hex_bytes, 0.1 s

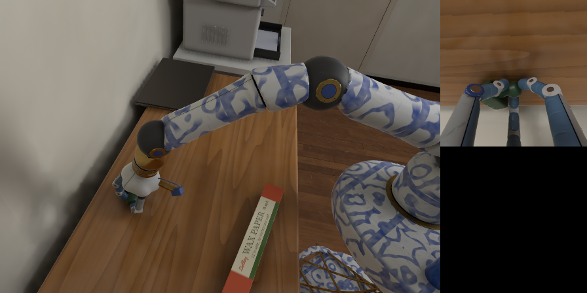R -162 653 459, -30 95 9, -66 -13 -74, 21, tips 0 -17 146, 15 9 146, -17 11 146. Camera 673, 6 70 72, 100 -9 0

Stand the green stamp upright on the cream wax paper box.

7F38097A7800800800F54800800800800800800800800800
